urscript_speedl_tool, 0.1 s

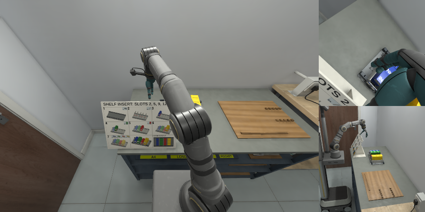R -49 393 465, 1 90 -44, 0 44 90, 81, tips 13 -10 103, 20 89 104, 5 89 105. Base. Head 0 46. Camera 682, 0 72 70, 100 0 0

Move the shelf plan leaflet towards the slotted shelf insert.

speedl(in_tool([0.000, 0.000, 0.000, 0.00, 0.00, 0.00]), a=5)
rq_move(0)
set_thumb([0.000, 0.000, 0.000])
set_index([0.000, 0.000, 0.000])
set_middle([0.000, 0.000, 0.000])
set_base([-0.012, 0.167, 0.00])
set_head([0.00, 0.00])
